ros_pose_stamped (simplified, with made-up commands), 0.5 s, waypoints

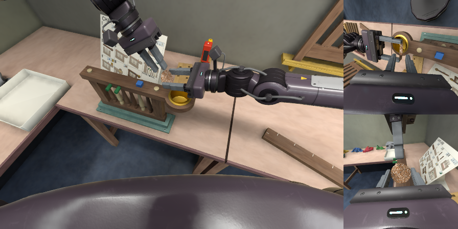R 472 -12 337, 35 90 -24, 93 -36 0, 56. L 486 21 374, -19 -49 -85, 31 79 -53, 26. Base. Camera 124 -4 684, 51 -2 -86, -4 -100 0
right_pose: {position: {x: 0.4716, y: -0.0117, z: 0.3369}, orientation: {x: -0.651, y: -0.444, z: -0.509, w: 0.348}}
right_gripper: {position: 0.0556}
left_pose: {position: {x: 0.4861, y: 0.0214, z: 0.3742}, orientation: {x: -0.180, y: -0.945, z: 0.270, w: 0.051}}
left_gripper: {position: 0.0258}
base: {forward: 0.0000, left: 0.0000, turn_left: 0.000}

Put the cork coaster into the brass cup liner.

right_pose: {position: {x: 0.4717, y: -0.0117, z: 0.3368}, orientation: {x: -0.651, y: -0.444, z: -0.508, w: 0.348}}
right_gripper: {position: 0.0512}
left_pose: {position: {x: 0.4804, y: 0.0118, z: 0.3534}, orientation: {x: -0.177, y: -0.944, z: 0.274, w: 0.051}}
base: {forward: 0.0002, left: 0.0001, turn_left: 0.000}
